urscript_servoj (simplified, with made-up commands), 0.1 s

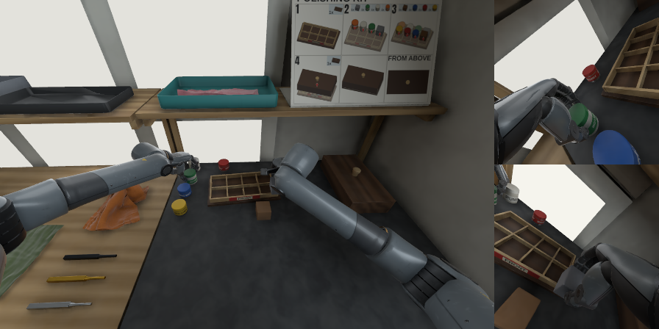R joints 40 34 -42 105 23 -80 51, 635 -81 100, 8 1 -100, 99 10 8, 45, tips 17 15 124, 26 77 124, 6 77 125, -13 42 56. L joints 58 64 -70 83 75 -27 12, 726 279 47, 16 -7 -98, -90 41 -17, 43, tips 17 -15 123, 26 -75 124, 6 -74 125, -13 -42 56. Torso joints 579. Base. Head 3 38. Camera 137 5 566, 79 4 -62, 5 -100 0
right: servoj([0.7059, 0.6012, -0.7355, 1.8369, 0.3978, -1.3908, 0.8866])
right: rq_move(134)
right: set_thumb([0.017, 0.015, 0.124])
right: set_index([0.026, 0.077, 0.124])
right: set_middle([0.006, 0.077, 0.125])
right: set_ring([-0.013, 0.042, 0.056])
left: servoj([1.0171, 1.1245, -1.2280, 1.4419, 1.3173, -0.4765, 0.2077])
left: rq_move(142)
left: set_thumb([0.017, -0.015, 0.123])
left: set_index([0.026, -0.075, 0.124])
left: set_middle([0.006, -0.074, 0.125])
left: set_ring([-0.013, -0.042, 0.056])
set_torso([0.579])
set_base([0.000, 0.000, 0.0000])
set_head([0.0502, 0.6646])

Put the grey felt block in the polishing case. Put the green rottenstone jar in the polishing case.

right: servoj([0.7672, 0.5538, -0.7479, 1.7141, 0.4155, -1.3286, 0.8523])
right: rq_move(174)
right: set_thumb([0.018, 0.028, 0.121])
right: set_index([0.025, 0.071, 0.124])
right: set_middle([0.006, 0.071, 0.123])
left: servoj([1.0170, 1.1250, -1.2277, 1.4426, 1.3184, -0.4765, 0.2070])
left: rq_move(182)
left: set_thumb([0.018, -0.029, 0.121])
left: set_index([0.025, -0.067, 0.123])
left: set_middle([0.006, -0.068, 0.123])
set_base([0.000, 0.000, 0.0002])
